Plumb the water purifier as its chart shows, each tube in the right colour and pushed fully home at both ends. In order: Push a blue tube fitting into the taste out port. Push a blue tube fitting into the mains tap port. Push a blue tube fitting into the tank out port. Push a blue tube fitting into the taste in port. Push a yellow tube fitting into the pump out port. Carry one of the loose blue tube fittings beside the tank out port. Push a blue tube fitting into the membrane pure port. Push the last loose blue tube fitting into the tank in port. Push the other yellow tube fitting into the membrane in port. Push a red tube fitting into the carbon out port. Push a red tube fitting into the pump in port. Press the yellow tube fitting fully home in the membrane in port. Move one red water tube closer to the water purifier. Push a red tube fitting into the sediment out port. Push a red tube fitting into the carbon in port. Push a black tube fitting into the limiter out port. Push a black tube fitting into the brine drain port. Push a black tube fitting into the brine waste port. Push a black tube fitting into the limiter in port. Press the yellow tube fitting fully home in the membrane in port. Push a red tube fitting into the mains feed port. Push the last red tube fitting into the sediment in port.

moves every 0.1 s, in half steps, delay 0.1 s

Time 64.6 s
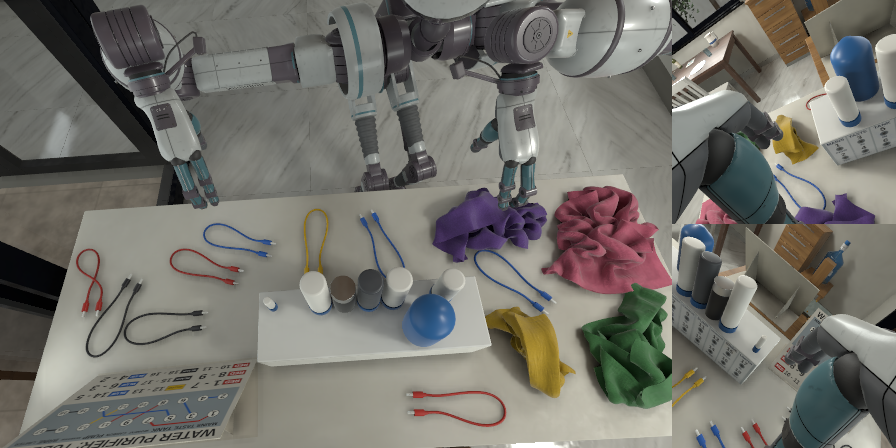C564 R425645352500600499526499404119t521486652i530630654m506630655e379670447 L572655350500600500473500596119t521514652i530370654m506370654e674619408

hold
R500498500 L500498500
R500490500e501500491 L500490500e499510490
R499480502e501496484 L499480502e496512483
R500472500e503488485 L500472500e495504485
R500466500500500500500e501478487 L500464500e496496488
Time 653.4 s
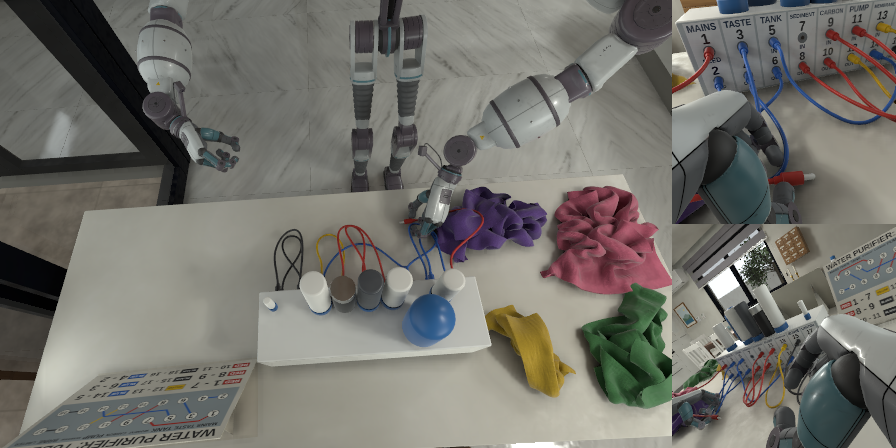C564 R422695399590543497505483402012t524535633i526581636m509554593e375646534 L545740364454589495496503600010t524464633i526421635m509446593e656627425

L499482502500502500500t500498499i500503499m499500499
L493488503497510501500t500499500m500500498
L491496503496516500500t500498499i500503499m500500497e499490497
L493508503498512499500t500501501i500498501m500500502e496496495
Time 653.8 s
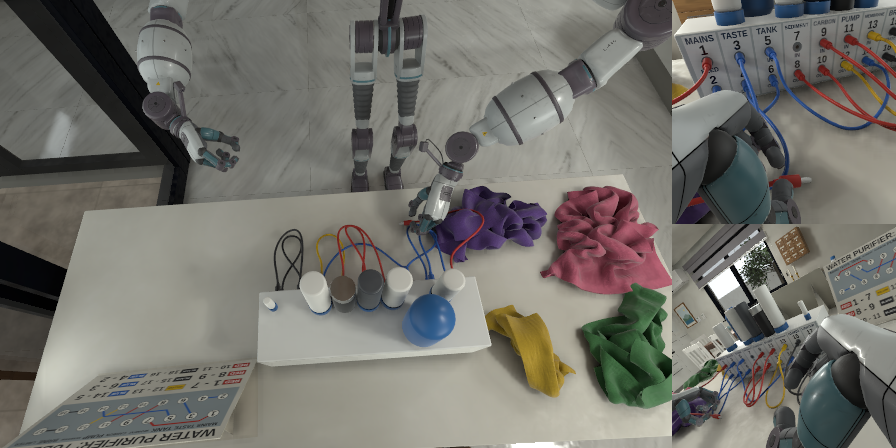C564 R422695399590543497505483402012t524535633i526581636m509554593e375646534 L544737365454589496501505600006t525461632i527424634m509446591e657625425

L497514501500506500500e497506498
L499518502e499514502
L500514500e499512502
L500510500e499510502
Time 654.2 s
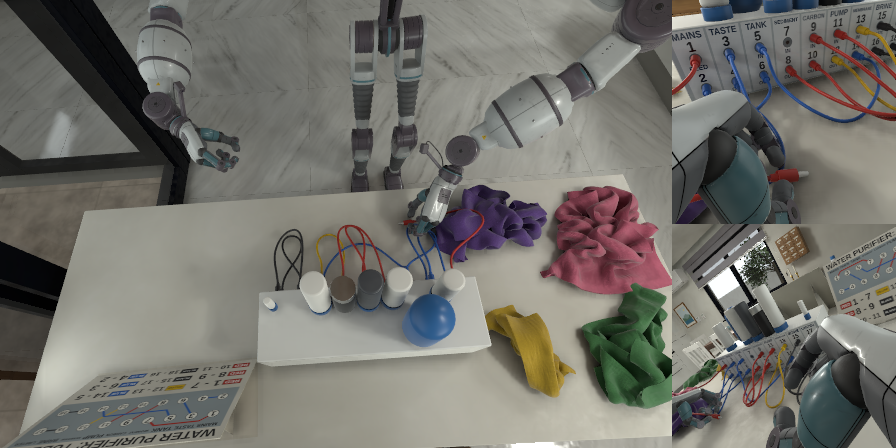C564 R422695399590543497505483402012t524535633i526581636m509554593e375646534 L543740365454589498505505600008t524462633i527422635m508446593e657626425

L500508500e499508502
L500504500e499504502
L500502500e499502502
Le500502500
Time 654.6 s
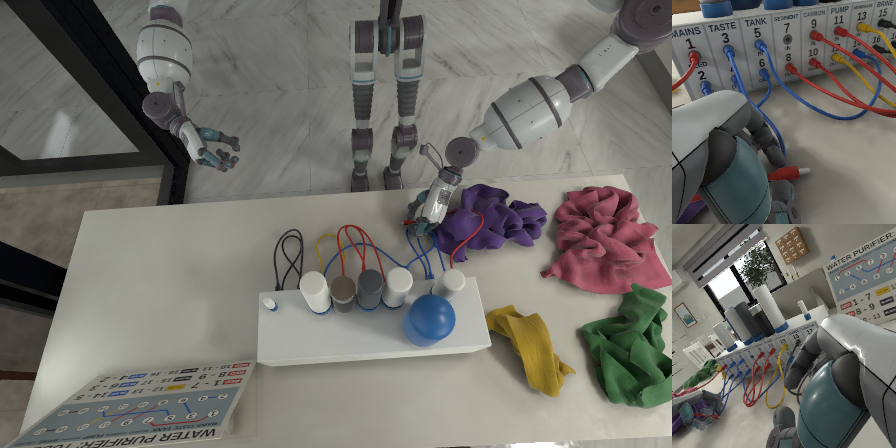C564 R422695399590543497505483402012t524535633i526581636m509554593e375646534 L543741365455589498505505600008t524462633i527422635m508446593e656627425

hold
hold
hold
hold
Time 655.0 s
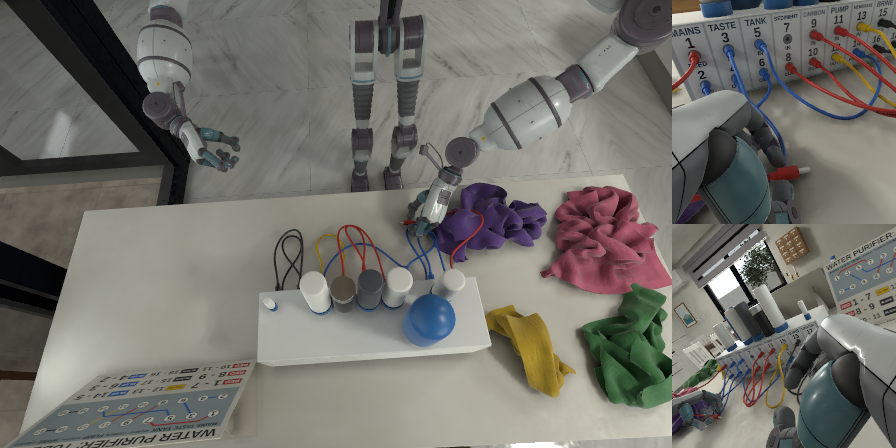C564 R422695399590543497505483402012t524535633i526581636m509554593e375646534 L543741365454589498505505600008t524462633i527422635m508446593e657627425

Lm500500499
Lt500499500
Lt500496500i500504500
Lt500495500i500505500
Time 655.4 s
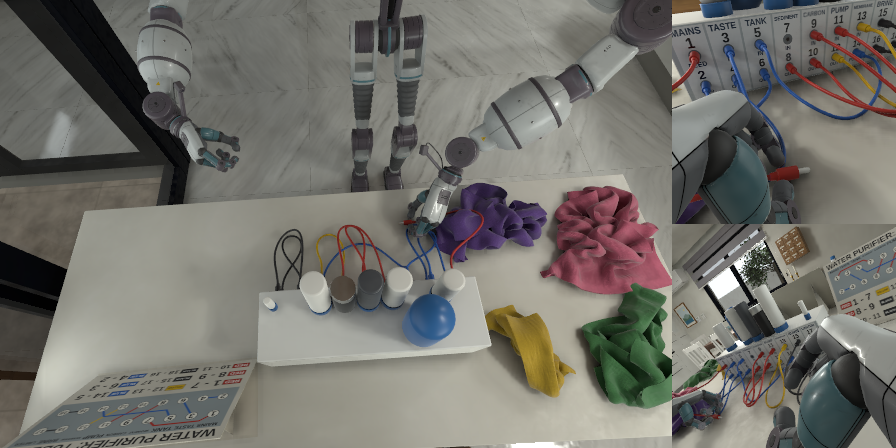C564 R422695399590543497505483402012t524535633i526581636m509554593e375646534 L543741365454589498505505600007t524461633i527423635m508445593e657627425

Li500505500
Lt500497500i501505500
Lt500502500i500501500
Lt501493496i502509495m500500498
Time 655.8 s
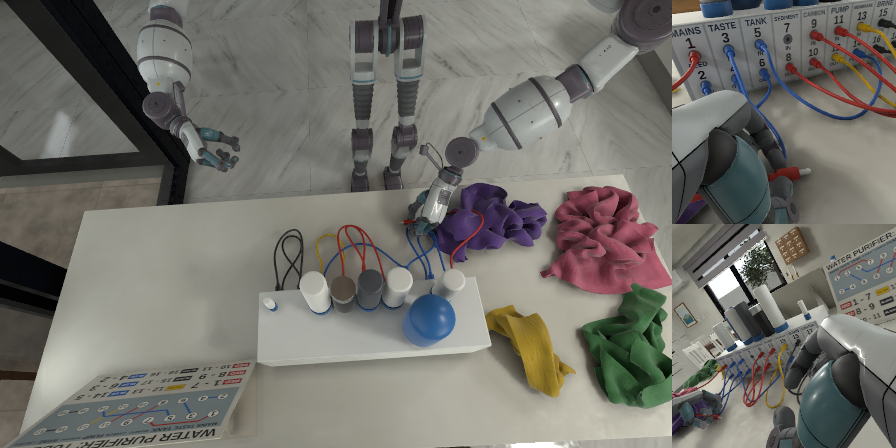C564 R422695399590543497505483402012t524535633i526581636m509554593e375646534 L543741365454589498505505600002t524458633i527427636m508445593e657627425

Lt502484491i503517490m500501496
Lt503478489i504521488
Lm500500496
Lm500500496
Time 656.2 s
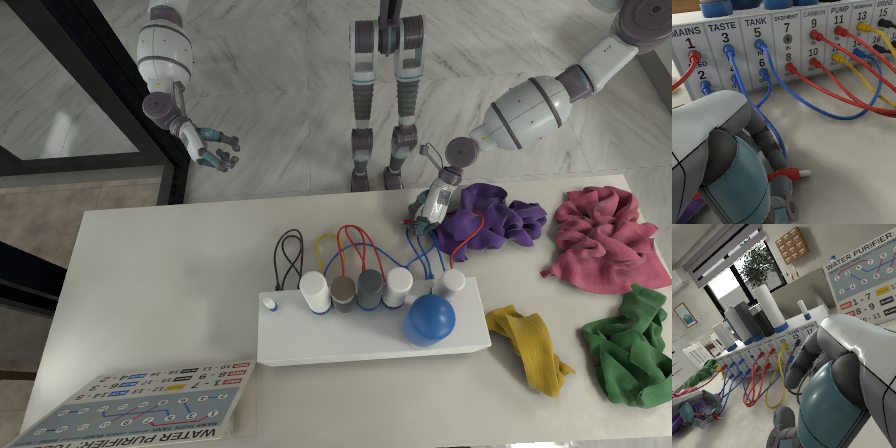C564 R422695399590543497505483402012t524535633i526581636m509554593e375646534 L543741365455589498505505600000t525457633i527428635m508446589e657627425

Lt503478488i504522487m500500496
Li504522486m500500496
Lm500500496
hold
